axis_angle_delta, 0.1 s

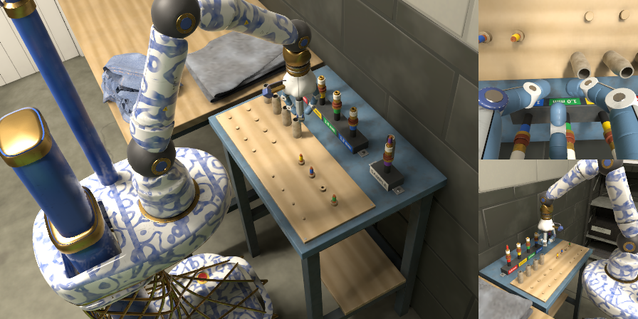R 476 40 120, 0 1 -100, 53 85 1, 20, tips 0 -18 146, 15 9 146, -15 9 146. Base. Camera 1 -877 1101, 19 65 -74, 89 -43 -14

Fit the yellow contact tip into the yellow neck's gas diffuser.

position: -2.7 -3.9 -2.5; rotation: -0.69 0.37 0.63 0.9; gripper: 2.0; thumb: 0.0 0.0 0.0; index: 0.0 0.0 0.0; middle: 0.1 0.0 0.0
base: 0.0 0.0 0.0
